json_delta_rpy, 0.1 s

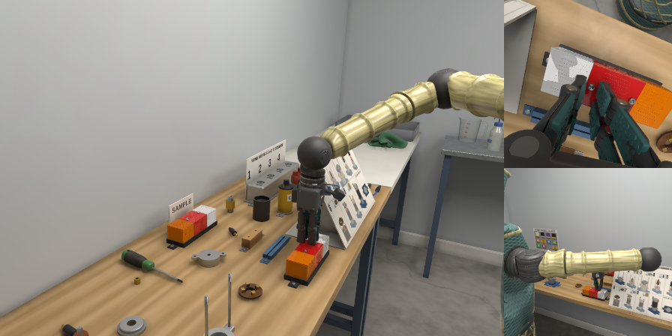R 602 -286 936, 0 0 -100, -8 100 0, 17. Camera 284 647 1435, 45 -84 -31, -88 -48 3

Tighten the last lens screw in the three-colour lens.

{"arm": {"position": {"x": -2.0, "y": 3.1, "z": -1.0}, "rotation": {"roll": 0.0, "pitch": 0.0, "yaw": 11.5}}}
